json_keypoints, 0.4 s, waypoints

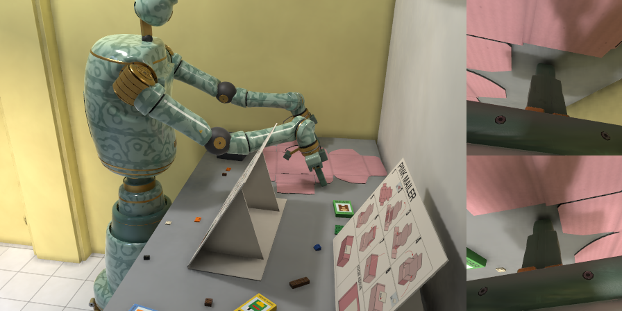R 687 -196 815, 39 -11 -91, 15 99 -5, 0. L 737 198 815, 52 -2 -85, 9 100 3, 0. Base. Camera 370 -1537 1495, 0 92 -39, 100 -1 -1
{"right": {"points": [640.2, -182.5, 924.7, 686.0, -205.4, 815.7, 688.9, -185.6, 814.6]}, "left": {"points": [674.7, 201.1, 918.0, 737.9, 208.3, 815.8, 736.1, 188.4, 815.1]}, "base": [0.0, 0.0, 0.000]}

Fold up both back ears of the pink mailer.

{"right": {"points": [644.4, -161.0, 923.3, 689.7, -184.0, 814.1, 692.7, -163.8, 813.0]}, "left": {"points": [671.5, 193.0, 913.6, 733.5, 200.3, 810.7, 731.6, 180.1, 810.1]}, "base": [0.6, 0.1, 0.000]}
